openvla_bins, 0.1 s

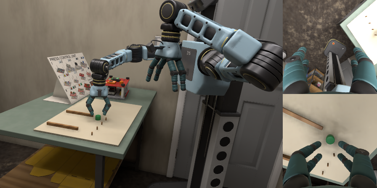R -210 85 987, -9 96 28, 96 1 27, 41, tips 19 -29 131, 19 29 131, -19 29 131, -19 -29 131. L 79 -40 682, -9 95 28, -60 -28 75, 112, tips 19 66 131, 19 -66 131, -19 -66 131, -19 66 131. Base. Camera 1237, 9 -96 -28

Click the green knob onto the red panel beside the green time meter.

128 134 130 129 128 128 94 128 128 128 128 128 128 128 128 128 128 128 128 128 128 128 128 128 128 255 128 128 128 128 128 128 128 128 128 128 128 128 128 128 128
